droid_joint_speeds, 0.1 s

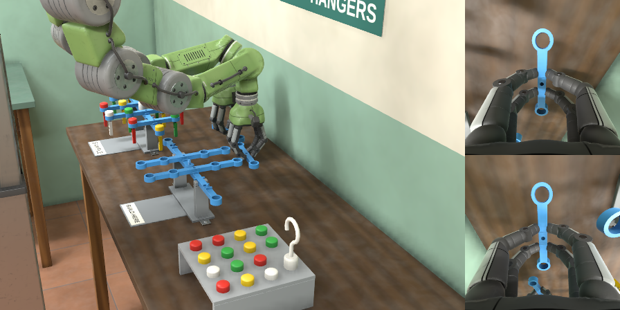R joints -30 18 32 45 142 116 -3, 529 57 901, 1 0 -100, -100 9 -1, 6, tips 19 -10 144, 18 12 145, -18 12 145, -18 -10 145. L joints 9 13 28 56 140 118 -36, 560 274 883, 1 0 -100, 97 22 1, 6, tips 19 10 144, 18 -12 145, -18 -12 145, -18 10 145. Torso joints 819. Base. Camera -82 -1333 1584, 34 84 -41, 93 -38 0

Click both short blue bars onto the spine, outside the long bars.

[0.34, -0.41, 0.48, 0.40, -0.44, 0.75, 0.68, 1.00, 0.000, 0.000, 0.000, 0.000, 0.000, 0.000, 0.000, 0.000, 0.000, 0.000, 0.000, 0.000, -0.35, -0.35, 0.30, 0.49, -0.44, 0.76, 1.53, 1.00, 0.000, 0.000, 0.000, 0.000, 0.000, 0.000, 0.000, 0.000, 0.000, 0.000, 0.000, 0.000, 0.000, 0.000, 0.000, 0.00]
